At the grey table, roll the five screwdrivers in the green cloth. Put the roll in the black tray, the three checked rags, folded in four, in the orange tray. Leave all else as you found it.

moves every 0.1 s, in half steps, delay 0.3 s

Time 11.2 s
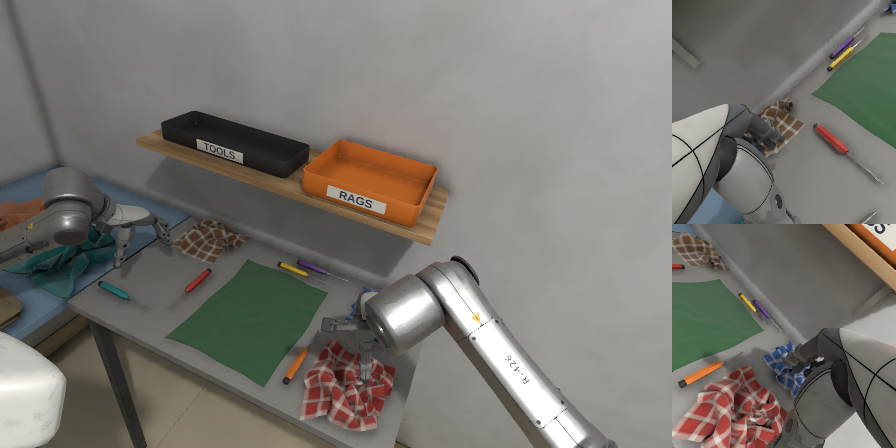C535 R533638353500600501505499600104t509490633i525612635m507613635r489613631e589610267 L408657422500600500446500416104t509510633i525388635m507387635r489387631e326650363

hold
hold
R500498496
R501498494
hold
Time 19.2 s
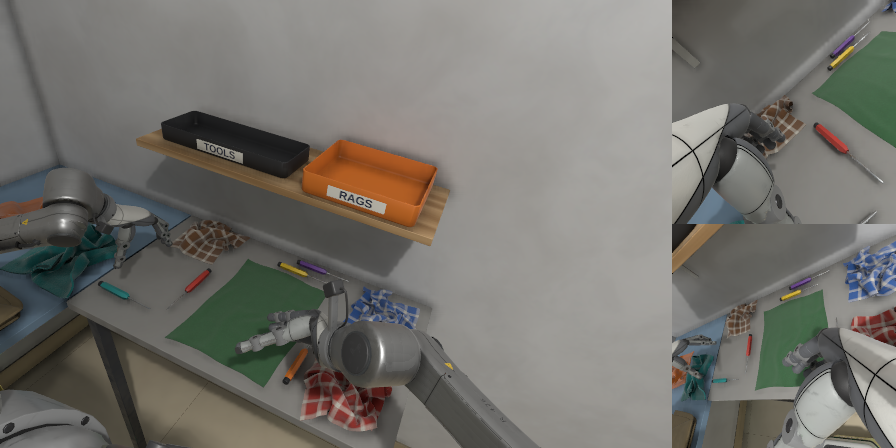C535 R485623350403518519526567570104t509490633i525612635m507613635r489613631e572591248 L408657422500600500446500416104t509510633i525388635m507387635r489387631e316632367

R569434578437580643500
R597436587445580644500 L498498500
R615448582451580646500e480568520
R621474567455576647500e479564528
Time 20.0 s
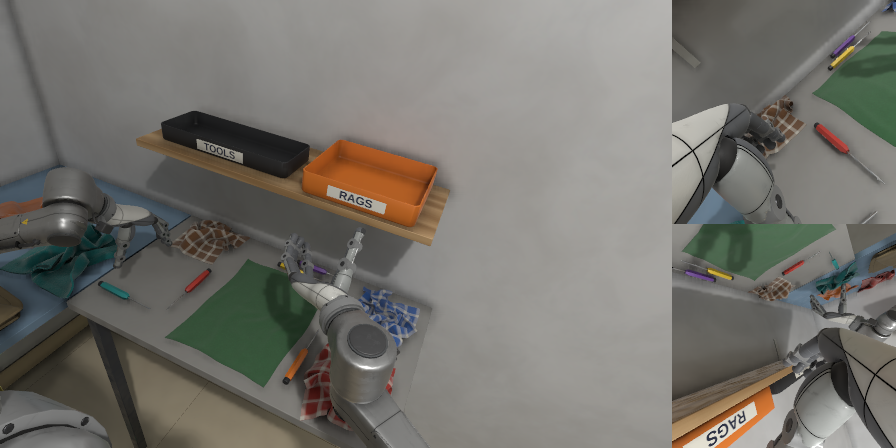C535 R520602379534476591415534540104t509490633i525612635m506613635r489613631e565615249 L407657422500600500446500416104t509510633i525388635m507387635r489387631e316632367

R527582484463560623500e473550534
R506584474464558611500e475546534
R489580469465554599500e475542534
R479570466466552587500e477536532
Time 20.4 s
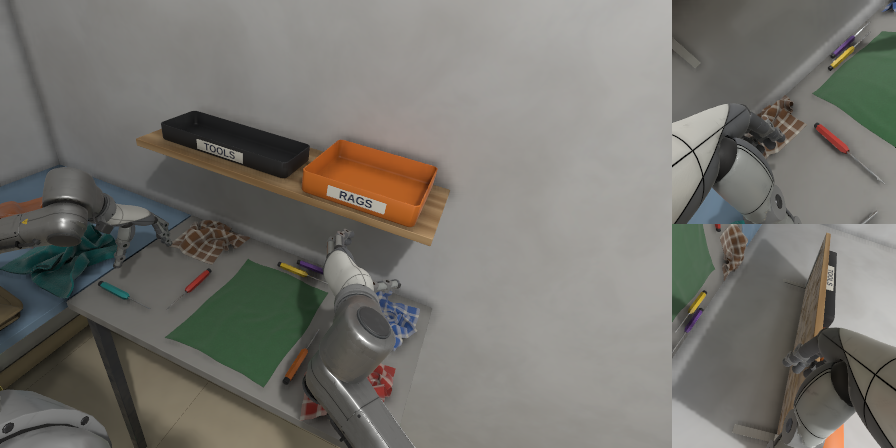C535 R533620379558549565439474574104t509490633i525612635m506613635r489613631e560626255 L407657422500600500446500416104t509510633i525388635m507387635r489387631e315632367

R471558463467546573500e479530530
R469548465471542560500e482524527
R471540467474536548500e484520523
R475530470477530538500e486516519
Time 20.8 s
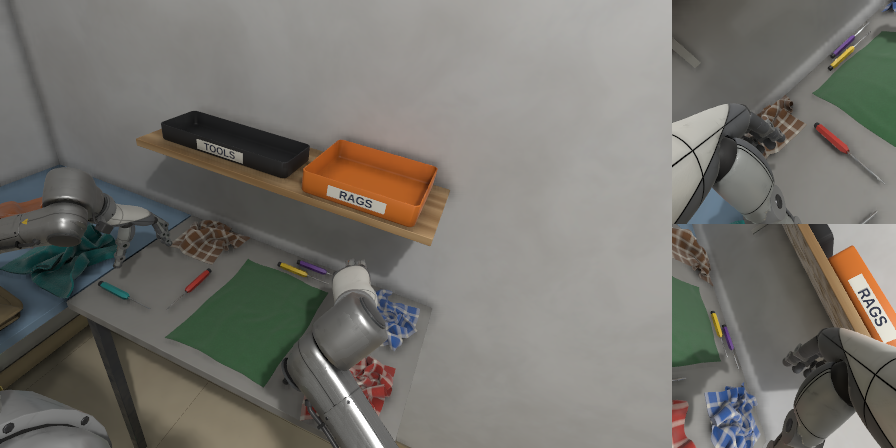C535 R529637371530590531490470595104t509490633i525612635m506613635r489613631e555634260 L407657422500600500446500416104t509510633i525388635m507387635r489387631e315632367

R478522476481522528500e491514515
R483512482488514519500
R491506489493508509500
R497502494496504504500
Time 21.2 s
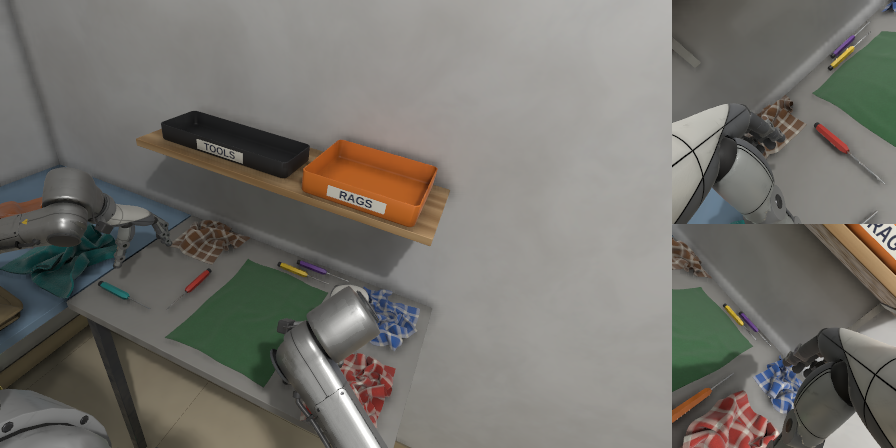C535 R522645364506599512518487598104t509490633i525612635m506613635r489613631e552638264 L407657422500600500446500416104t509510633i525388635m507387635r489387631e315632367

hold
R500498498
hold
R498498500t500501500i500499500m500498500r500498500 L498500498t500498500i500502500m500502500r500502500
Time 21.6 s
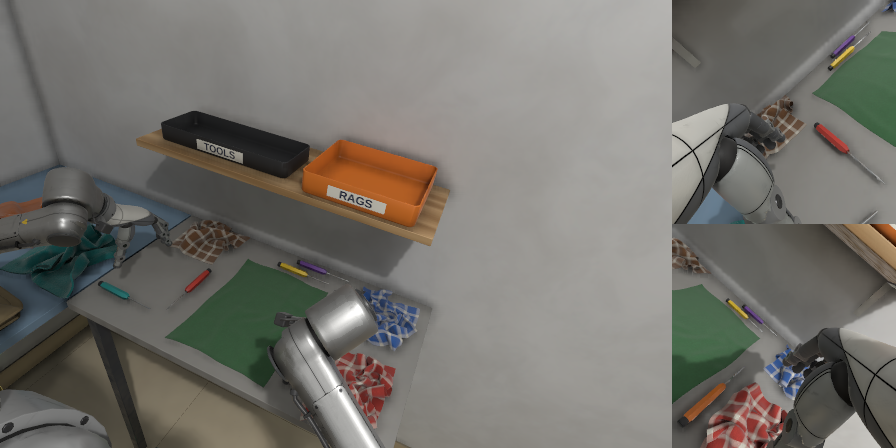C535 R521646363502600508522492597104t509490633i525612635m506613635r489613631e551638264 L407657422500600500446500416104t509510633i525388635m507387635r489387631e315632367

R489506507500494500500t501505501i500495501m500495500r500495500 L494502495t501495501i500505501m500505500r500505500
R476514518498488500500t501508500i500492500m500492500r500492500 L488508495500498500500t501492500i500508500m500508500r500508500
R461522531498480500500t502510500i500490500m500490500r500490500 L480514494500496500500t501491500i500509500m500510500r500510500
R450526542498474500500t502510500i500490500m500489500r500489500 L474518494500496500500t502490500i500510500m500511500r500511500
R446532545498472500500t502510500i500490500m500489500r500489500 L470520493500496500500t502490500i500510500m500511500r500511500
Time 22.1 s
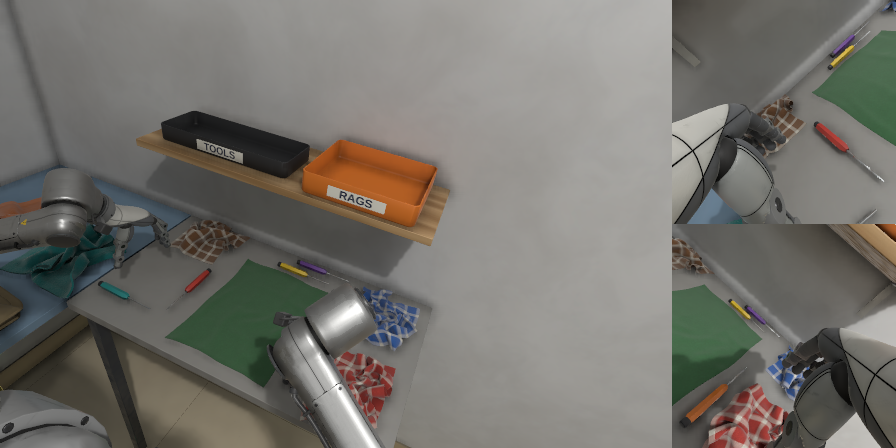C535 R519647365502600507518492598096t510495634i525607636m506608635r489608631e551639266 L406658422500600500446500416096t510505634i525393636m506392635r489392631e315632366

R444532545496472500500t502510500i500490500m500489500r500490500 L470520493500494500500t502490500i500510500m500511500r500511500
R444532545496472500500t502511500i500490500m500489500r500490500 L472522494500494500500t502489500i500510500m500511500r500510500
R444532545498472500500t502511500i500490500m500489500r500489500 L473520492502496500500t502489500i500511500m500511500r500510500
R444532545498472502500t502511501i500489500m500489500r500489500 L473520492502496500500t502489500i500511500m500511500r500511500
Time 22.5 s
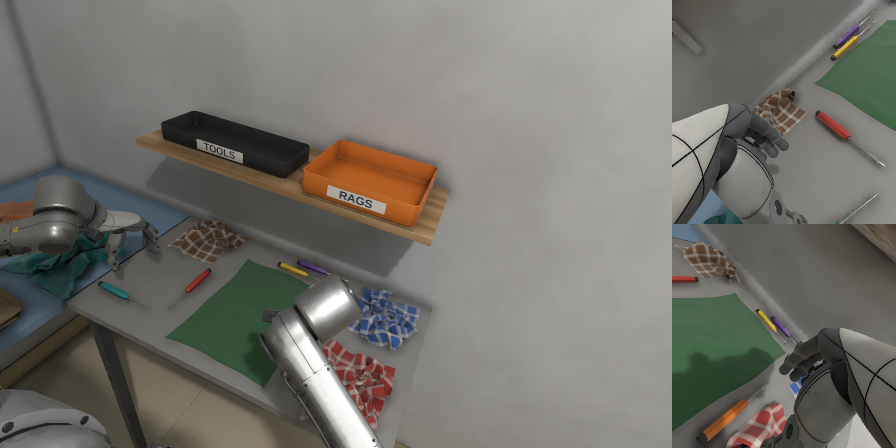C535 R508654374501600505499495600069t512508634i525593636m506594635r489594631e548640276 L401662421500600500449500414069t512492634i525407636m506406635r489406631e311633361

R444532543498472502500t502510501i500490500m500494500r500490500 L473520492500494500500t502490500i500510500m500505500r500510500
R446532545498472500500t500502500i500495500m500495500r500495500 L472522494500494500500t500498500i500505500m500505500r500505500
R446532545498470500500t500502500i500497500m500496500r500497500 L472520494500496500500t500498500i500503500m500504500r500503500
R442528545498470500500t500502500i500498500m500499500 L473522492500496500500t500502500m500501500
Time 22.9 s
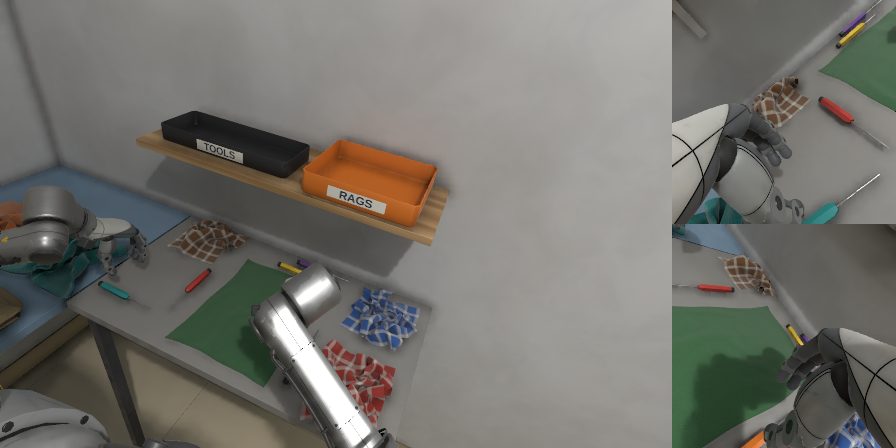C535 R497661384500600502479498598043t514521634i525580636m506581635r489580631e544641287 L395667420500600500452500412043t514479634i525420636m506419635r489420631e307634355

R440522545498472502500t501510498i500494499m500499499 L473520492500494500500t500495499i500504499m500501499
R436516547500472502500t500502500i500499500m500499500 L473520492t500500501i500501500m500501500
R432512548502470500500i500501500 L473520492500496500500t500500501m500501500
R430510548502470500500 L478518494500496500500t500493499i500504499m500503500
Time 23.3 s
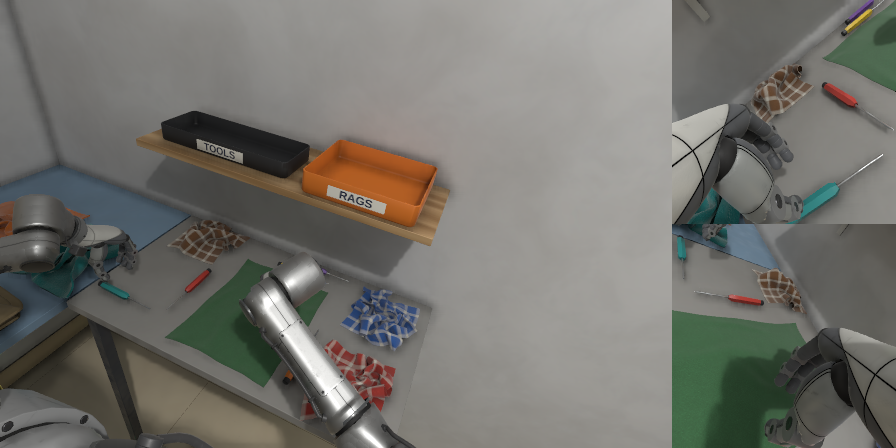C535 R485667394500600500460501591035t514525634i525576635m506578635r489578631e540640299 L389672419500600500456500410039t514477634i525424635m506422635r489422631e303634350

R430510548500470500500 L484516495t500498500i500499500m500501500
R432510548500470502500 L492510497
R432510548502470502500 L498508496
R432510546502472502500 L502506498i500499500m500499500
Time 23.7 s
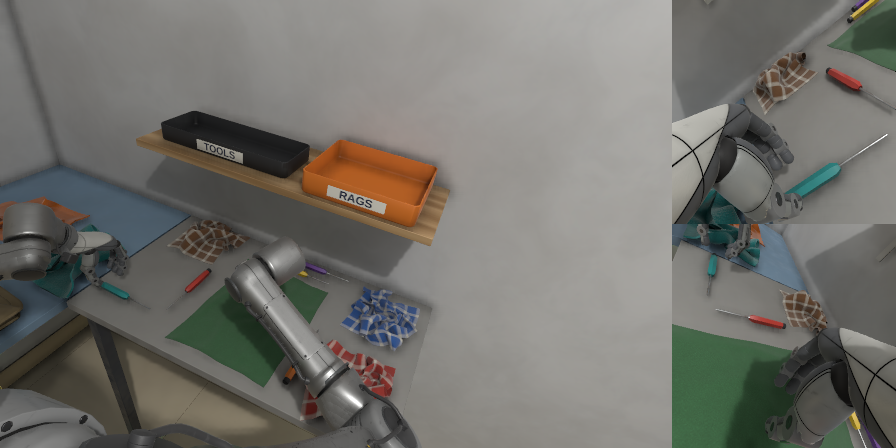C535 R470670404501600499441501581035t514525634i525576635m506577635r489578631e533637313 L385676418500600500458500409031t515473634i525426635m506424635r489423631e301634345

R432510546502472500500 L502508496
R432510546502470500500 L500506498
R432508548502470500500 L500504498
R432508548502470502500
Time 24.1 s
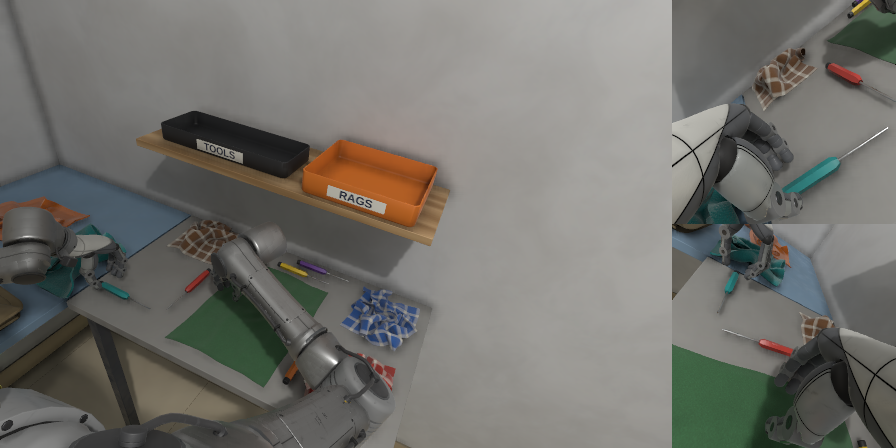C535 R456673415500600499425501566035t514525634i525576635m506577635r489578631e523632327 L384678418500600500458500409036t514475634i525423635m506423635r489423631e301635344

R434510546502472502500
R443510537502476500500
R455508530502480500500
R472508520502488500500
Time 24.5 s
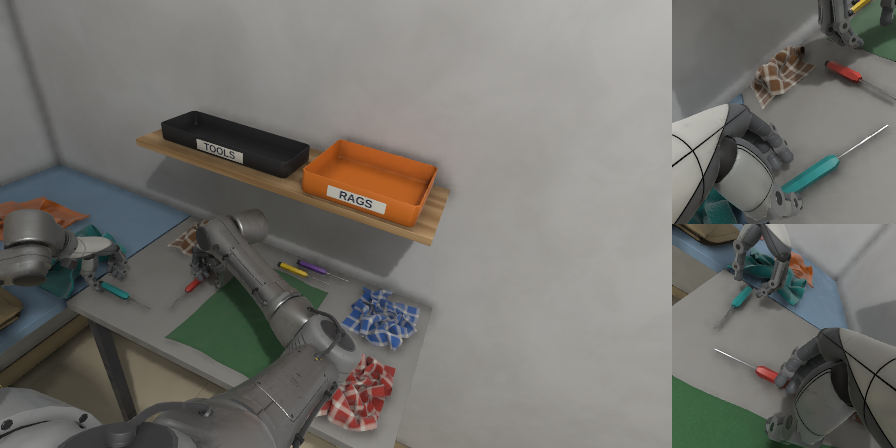C535 R442676425500600499413500549035t514525634i525576635m506577635r489578631e509626340 L384679418500600500458500409036t514475634i525423635m506423635r489423631e301636344

R485508513502492500500
R494508505
R496504504500496500500
hold
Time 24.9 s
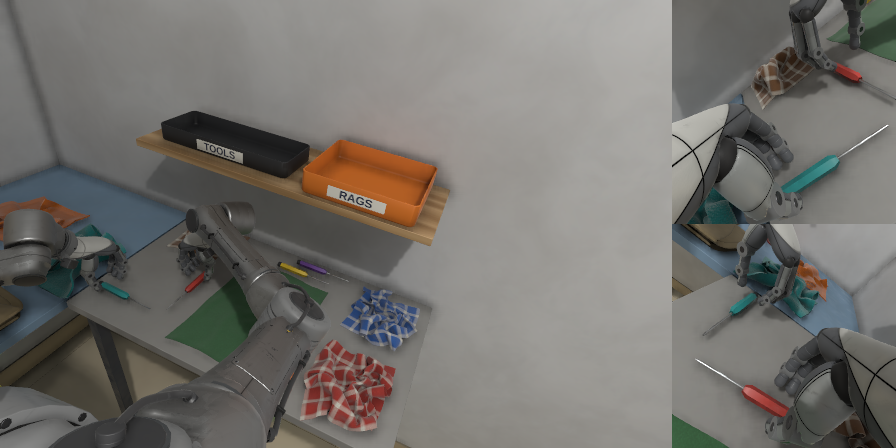C535 R435678430500600500408500539035t514525634i525576635m506577635r489578631e499622345 L384679418500600500458500409036t514475634i525423635m506423635r489423631e301636344

hold
hold
hold
hold
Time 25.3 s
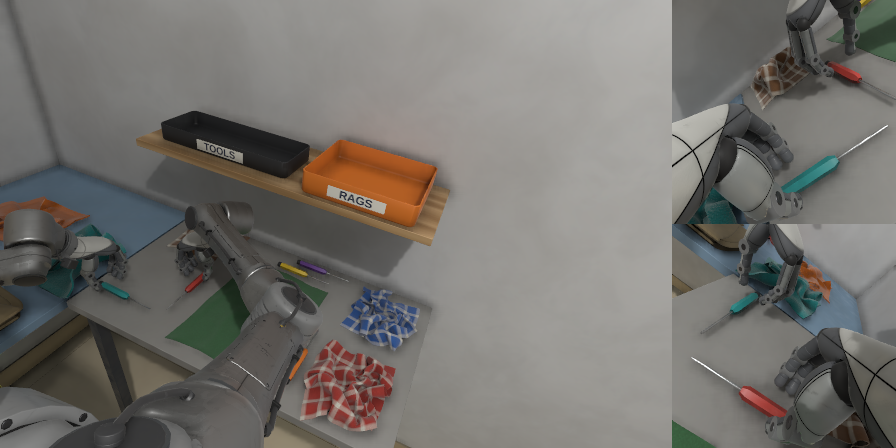C535 R434679431500600500407501538035t514525634i525576635m506577635r489578631e497621346 L384679418500600500458500409036t514475634i525423635m506423635r489423631e301636344

hold
L502496496
L503496494
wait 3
R502502498 L500502498
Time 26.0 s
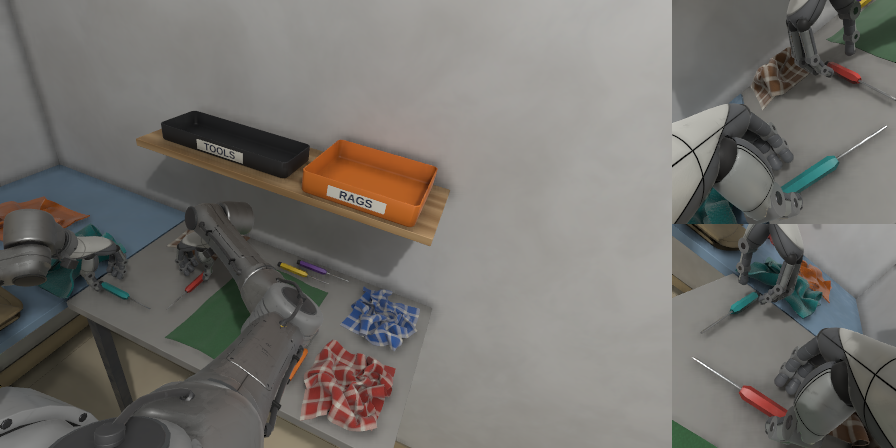C535 R434679431500600500407501538035t514525634i525576635m506577635r489578631e497621346 L385678417500600500458500409036t514475634i525423635m506423635r489423631e301636344

R500506498 L500506498
R500512496 L500512498
R500516496 L500516498
R500518496 L502518498
R500516498 L502518496
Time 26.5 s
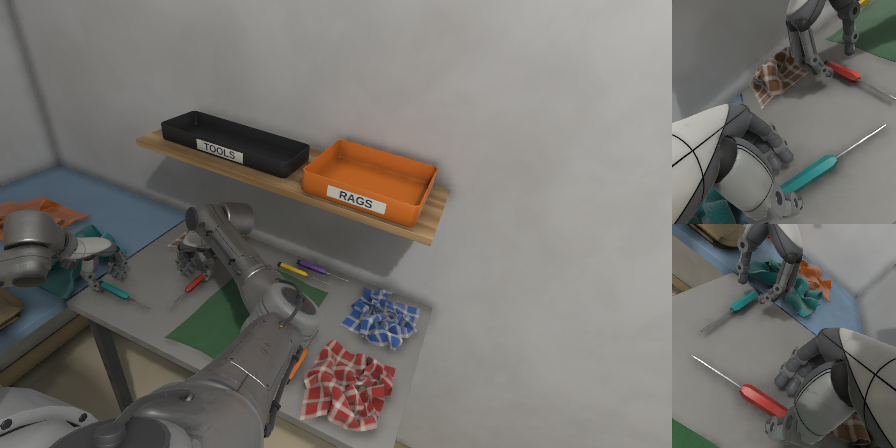C535 R434680431500600500407501538035t514525634i525576635m506577635r489578631e496621346 L385680417500600500458500409036t514475634i525423635m506423635r489423631e301636343

R500512498 L500516498
R500508496 L500510498
R502504496 L500504498
hold
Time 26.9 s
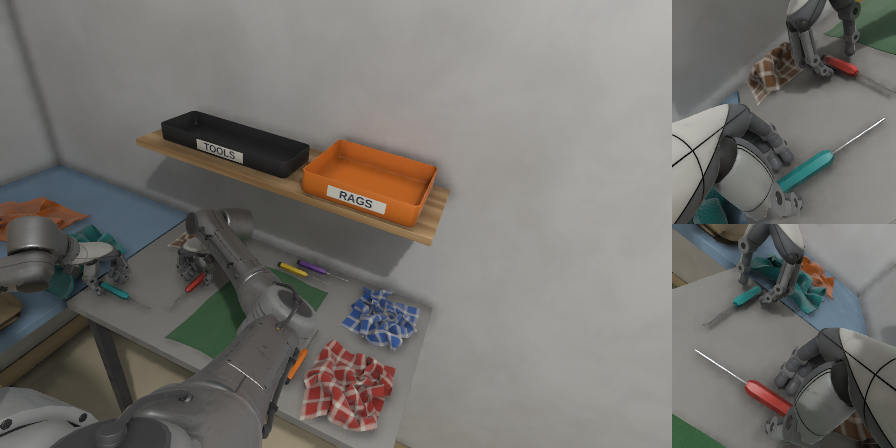C535 R434684431500600499407500538035t514525634i525576635m506577635r489578631e495623346 L385684417500600500458500409036t514475634i525423635m506423635r489423631e302638342

hold
hold
Rt501504500i500497500m500497500r500496500 Lt501496500i500503500m500503500r500504500
Rt501505500i500495500m500495500r500495500 Lt501494500i500504500m500504500r500505500
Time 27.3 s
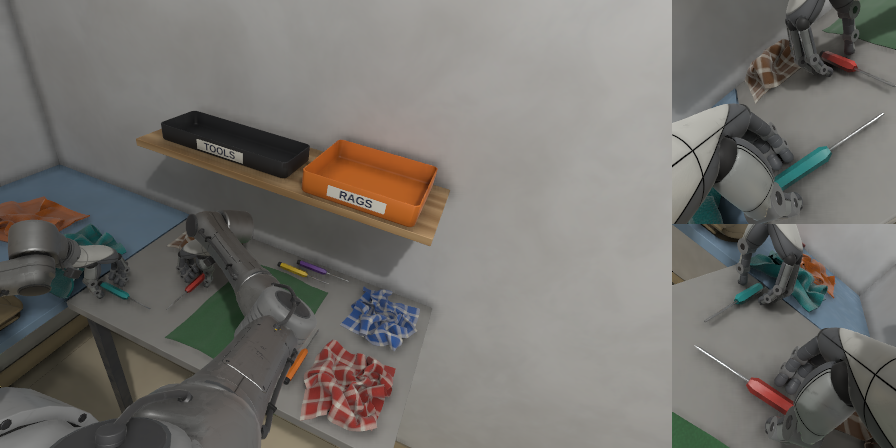C535 R434685431500600500407500538035t514525634i525577635m506577635r489578631e495623346 L384685418500600500458500409036t514475634i525423635m506423635r489423631e302638342

Rt501506500i500495500m500495500r500495500 Li500504500m500504500r500505500
Rt501505500i500495500m500495500r500495500 Lt501495500i500504500m500505500r500505500
Rt501505500i500495500m500495500r500495500 Lt501496500i500504500m500504500r500505500
Rt501505500i500495500m500495500r500495500 Lt501496500i500504500m500504500r500505500
Rt501506500i500495500m500495500r500495500 Lt501495500i500504500m500505500r500505500
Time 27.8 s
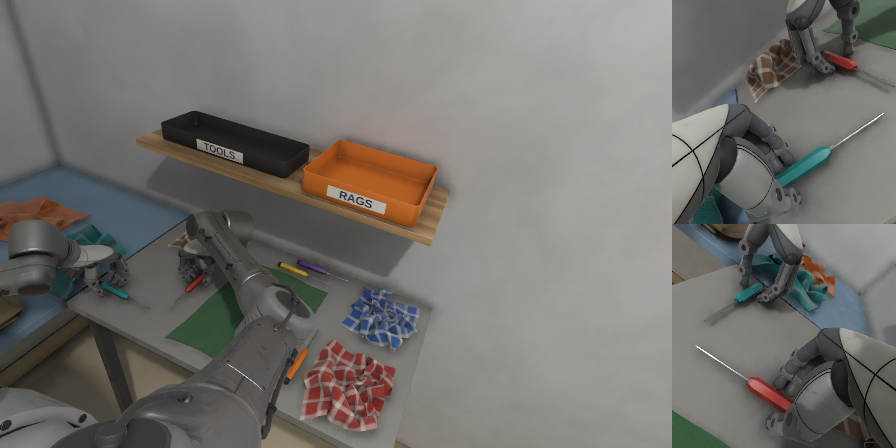C535 R434685431500600500407501538025t515530635i525571635m506571635r489572631e495623346 L385685418500600500458500409025t515469634i525428635m506428635r489429631e302638342

Rt501506500i500495500m500495500r500495500 Lt501495500i500504500r500505500
Rt501506500i500495500m500495500r500495500 Lt501495500i500505500m500505500r500505500
Rt501506498i500498499m500499499r500494500 Lt500499500i500501500m500501500
Rt502514495i499494497m500497498r500496500 Lt501491497i499504499m500502499r500502499
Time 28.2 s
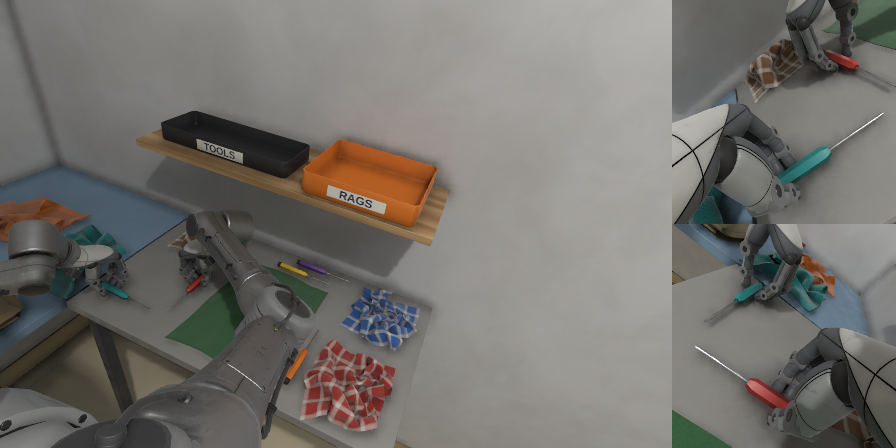C535 R434685431501600500407501538016t516533635i525565636m506565636r489565631e495623346 L384685418500600500458500409016t516465635i525433635m506433635r489435631e302638342

Rt502522492i498490496m500496497r500497499 Lt502482494i499508497m500504498r500503499
Rt503524492i498488496m500494498r500496498 Lt503476491i499511496m500506497
Rt502523492 Lt502478492r500503499
Rt502522493 Lt502478492i498512496m500507497
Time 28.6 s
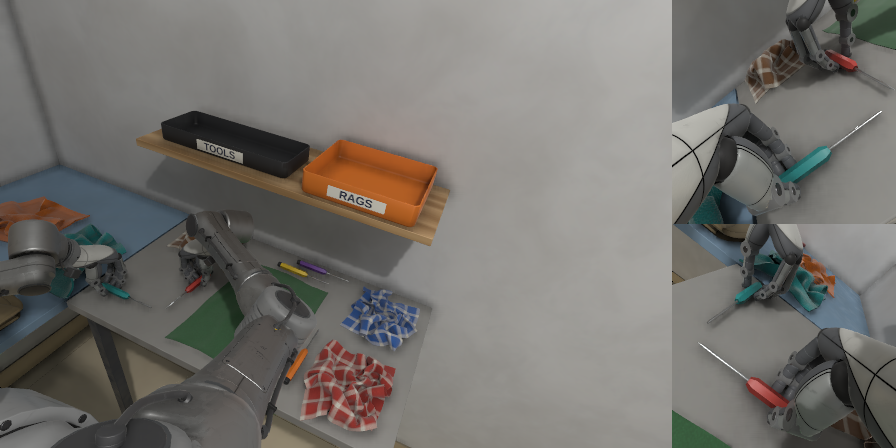C535 R434685431501600500407501538013t516535634i525565635m506564635r489562632e494623346 L384685418500600500458500409014t516464634i525434636m506434635r489437631e302638342

Rt502522492r500497499 Lt502478493r500504499
Rt502522492m500495497 Lt502478492
Rt502522492 Lt502478492
Rt502522492 Lt502478492
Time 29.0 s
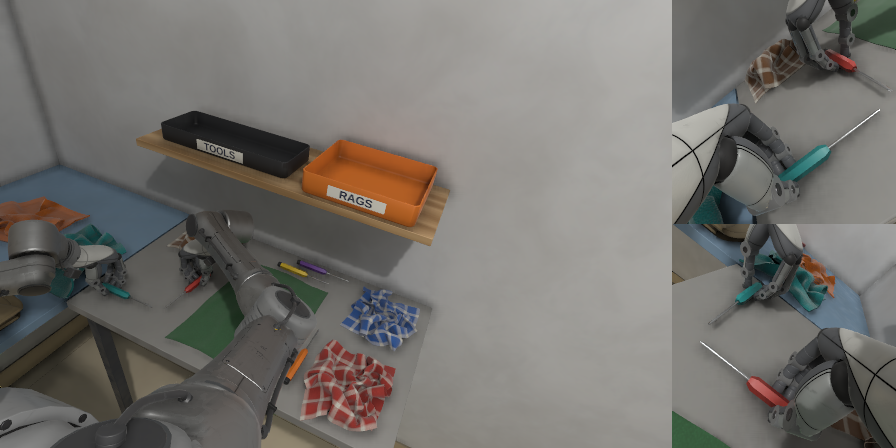C535 R434685431500600500407501538013t516536634i524565635m507564635r489562632e495623346 L384685418500600500458500409013t516463634i525434635m507435635r489437632e302638342

Rt502522493 Lt502478492
Rt502522493 Lt502478492
Rt502522493 Lt502478492
Rt502522492r500496498 Lt502478492
Rt502522492 Lt502479492
Rt501522492 Lt502479492
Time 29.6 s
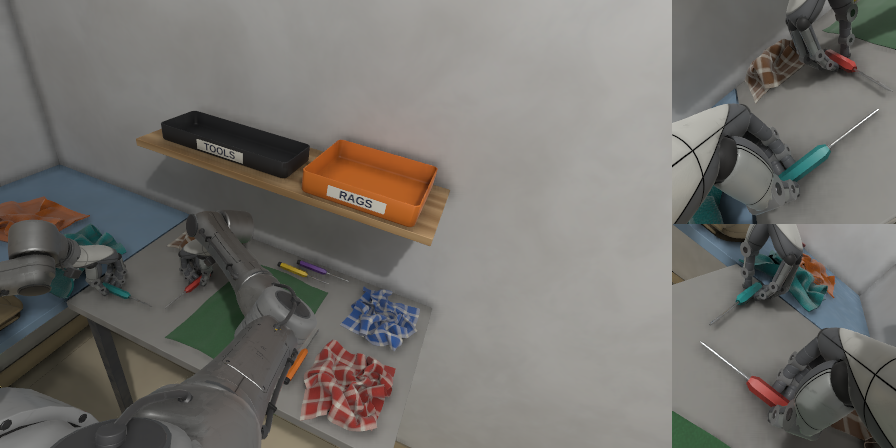C535 R434685431500600500407501538013t516536634i524565636m507564635r489562631e495623346 L384685418500600500458500409013t516463634i524434635m507435635r489437632e302638342

R500496496t501522492r500497499 L502496498t502479492
R500492496t501521492 L502490498t502479492r500504498
R502482496t501521492 L500482496t501479492
R502474496t501521492 L500472496t501479492m499506498
R506472495502504500500t501521492 L500472496t501479492r500503499
R515476491502512500500t501521493 L500476498t501479492
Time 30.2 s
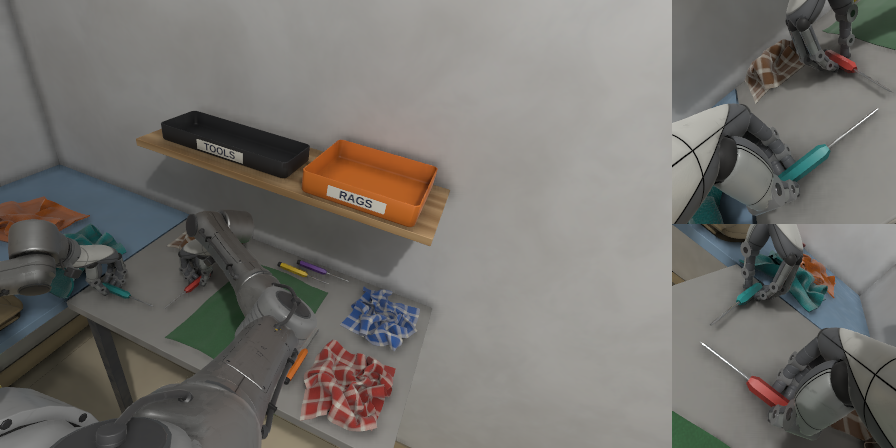C535 R434684431501600499407501538013t516536634i525565636m507564635r489562631e495623346 L385684418500600500458500409013t516463634i524434635m507435635r489437631e302638342

R527484484500522500500t501521493 L502484498t501479493
R538492479500530502500t501521493 L502492498t501479493
R544496476500536502500t501521492 Lt501479493
R544498474500538500500t501521492 Lt501479492
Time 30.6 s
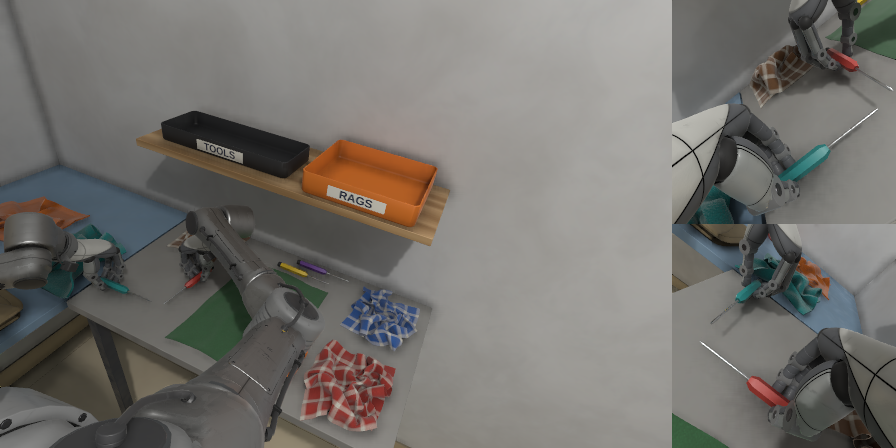C535 R436679430501600500410500543013t516536634i524565636m507564635r489562631e501624343 L384679417500600500458500409013t516463634i524434635m506435635r488437631e301636344

R542496474500538500500t501521492 Lt501479492
R542496474500538500500t501521493 Lt501479492
R544498476500538500500t501521493 Lt501479492
R546498476500538500500t501521493m499495498r500496498 Lt501479492
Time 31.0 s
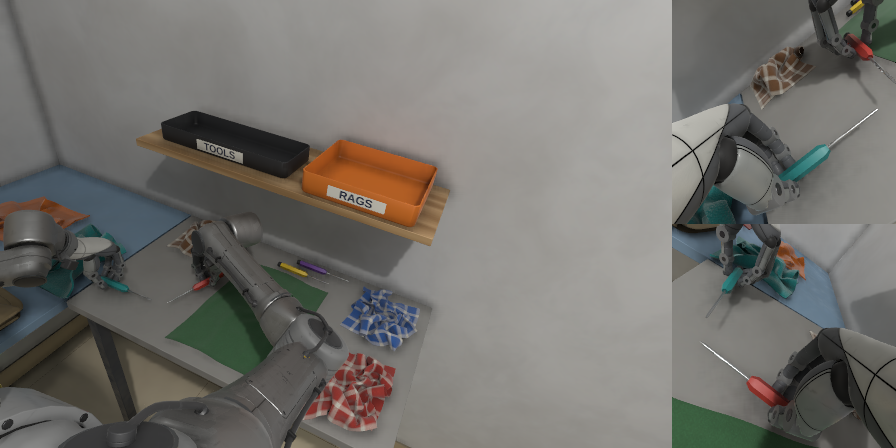C535 R445679426500600500423500564013t516536634i525565636m507564635r489562631e511631334 L385679417500600500458500409013t516463634i524434635m506435635r488437631e301636344

R544498476500538500500t501521493 L504496498502498500500t501479492
R544498474500538498500t501521493e517524465 L510496499t500479493
R544496474500536498500t500521492r500497499e515522467 L518496498504500498500t500479493
R544496476500536500500t500521492 L524494498506502499500t500479493
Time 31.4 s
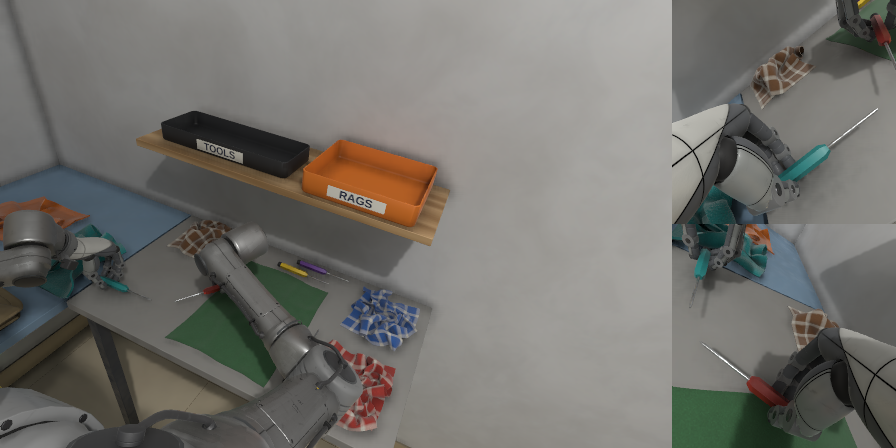C535 R455678420500600500447500585013t516536634i524565636m506564635r488562631e516638325 L385679418500600500458500409013t516463634i524434635m506435635r488437631e301636344

R546498476500538500500t500521492i499487495 L528494498506502499500t500479492
R544498476500538498500t500521493 L528494498506502497500t500479492
R544498476500538498500t500521493 L528494500506502497500t500479492
R542496476498538500500t500521493i498488496 L530494499506502497500t500479492
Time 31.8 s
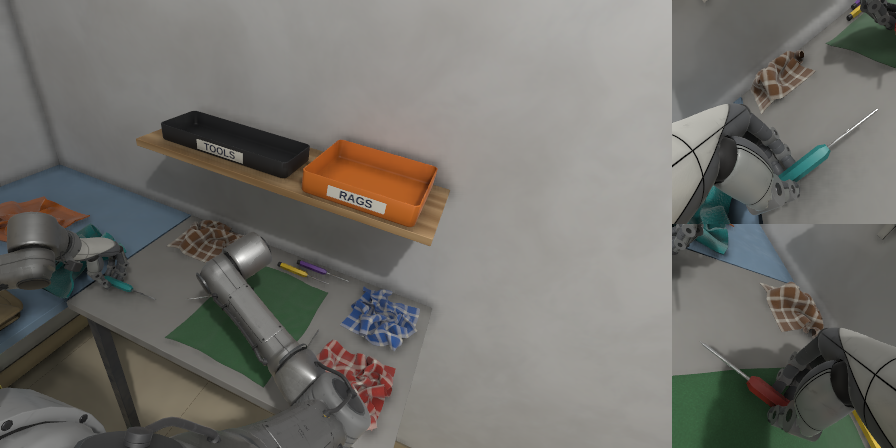C535 R463678416500600500468500595013t516536634i525565636m506564635r488562631e518644318 L388678418501600503458503409013t516463634i524434635m506435635r488437631e304639344

R542496474498538500500t500522493 L530494499506500497500t500479492
R544496476500536498500t500522493 L530494499506500497500t500479492
R544498476500536498500t500522493 L528494500506502497500t500479493
R544498476500538498500t500521492 L528494500506502499500t500479493
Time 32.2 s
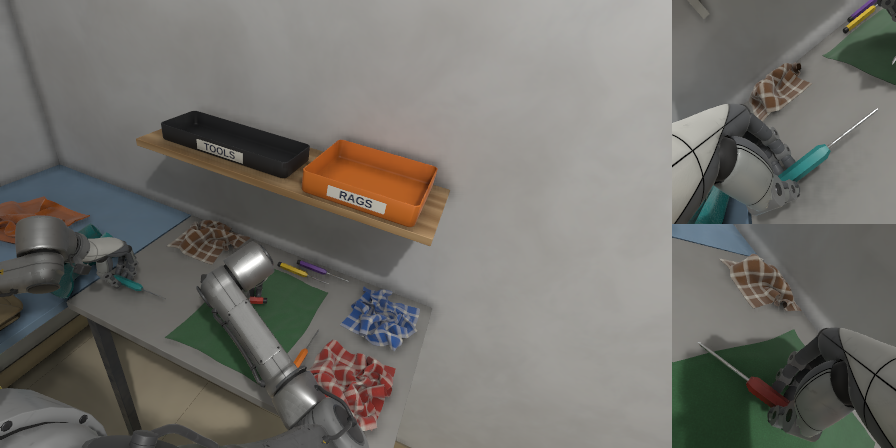C535 R472678412500600500495500600013t516535634i525564635m506564635r488562631e517649311 L394678418503600507457508410013t516463634i524434635m506435635r488437631e308643344

R540500477498534498500t500521492 L528494498506502499500t499479493
R532506481498526500500t500521492 L530494499506500497500t499479492e519510510
R525510486500516500500t500521493 L530494499506500497500t499479492e519510508
R519516490t499521493 L530494501506502497500t499479492e522514506
